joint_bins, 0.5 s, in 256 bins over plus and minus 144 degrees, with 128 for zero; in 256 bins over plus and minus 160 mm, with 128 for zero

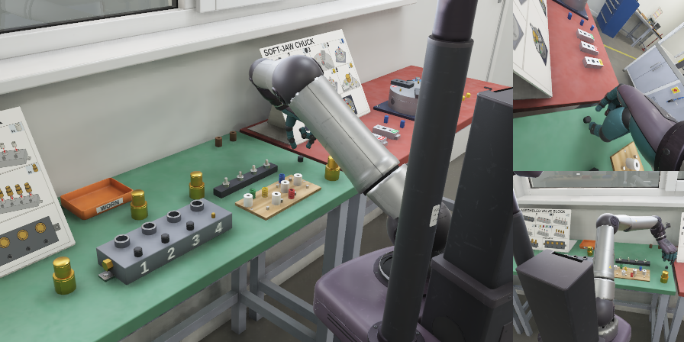R joints -21 53 -46 64 -1 80 100, 612 -132 53, 0 0 -100, -38 -93 0, 14, tips 15 26 124, 15 67 126, 7 43 74, -10 40 66, -22 39 59. Torso joints 477. Base. Camera -491 683 644, 77 -47 -44, -51 -86 2

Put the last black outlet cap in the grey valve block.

128 128 128 128 128 128 128 36 128 128 128 128 128 128 128 128 128 128 128 128 128 128 128 128 128 128 128
